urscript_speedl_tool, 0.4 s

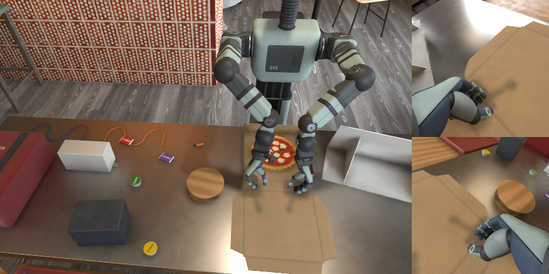R 174 961 694, 44 83 -34, -89 45 -6, 21, tips 13 23 105, 17 56 105, 3 57 106, -11 69 104. L 303 981 686, -59 78 -20, -80 -54 26, 20, tips 13 -23 104, 18 -56 105, 3 -55 105, -10 -56 102. Base. Camera 1016, -3 71 71, 100 4 0

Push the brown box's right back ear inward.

speedl(in_tool([-0.061, -0.005, -0.036, -0.14, 0.02, -0.02]), a=5) # right
rq_move(189) # right
set_thumb([0.000, 0.000, 0.000]) # right
set_index([0.000, 0.000, 0.000]) # right
set_middle([0.000, 0.000, 0.000]) # right
set_ring([0.002, -0.015, -0.004]) # right
speedl(in_tool([-0.009, -0.017, 0.023, 0.00, 0.00, 0.00]), a=5) # left
rq_move(192) # left
set_thumb([0.000, 0.000, 0.000]) # left
set_index([0.000, 0.000, 0.000]) # left
set_middle([0.000, 0.000, 0.000]) # left
set_ring([0.000, 0.000, 0.000]) # left
set_base([0.000, 0.000, 0.000])
